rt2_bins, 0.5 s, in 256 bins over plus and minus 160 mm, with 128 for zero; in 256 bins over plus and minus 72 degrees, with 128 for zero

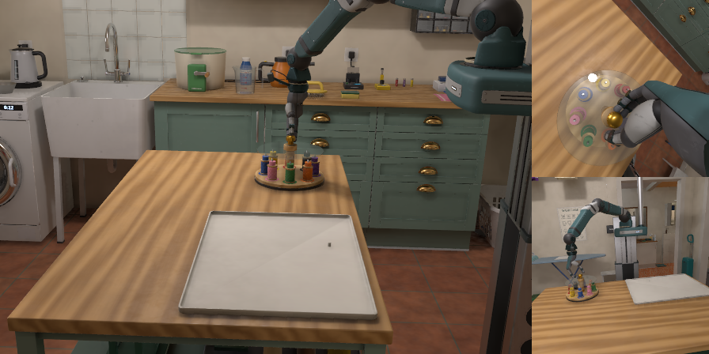R 554 -347 1011, -3 60 -80, 3 -80 -60, 36, tips 15 22 125, 24 73 126, 6 72 125. Base. Camera 399 1516 1469, 12 -94 -31, -99 -13 2

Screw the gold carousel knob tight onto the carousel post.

0 129 128 128 128 128 233 164 128 128 128 128 127 127 128 128 128 128 128 128
